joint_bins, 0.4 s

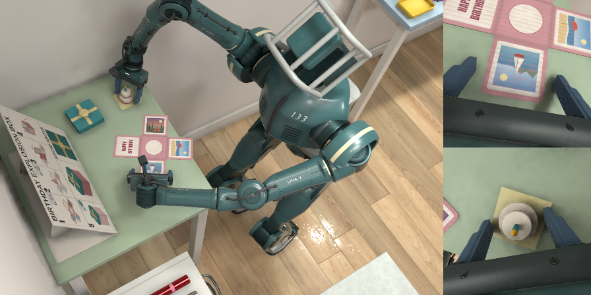R joints 139 24 140 111 65 32 54, 373 -472 823, 32 13 -94, 39 -92 0, 72. L joints 72 -15 -71 29 -74 84 -90, 476 -170 816, -43 -56 -71, -79 61 0, 110. Torso joints 307. Base. Camera 862 478 2285, -37 -35 -86, -78 62 9

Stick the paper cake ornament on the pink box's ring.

128 128 128 128 128 128 128 107 128 127 128 126 128 129 125 196 128 128 128 128
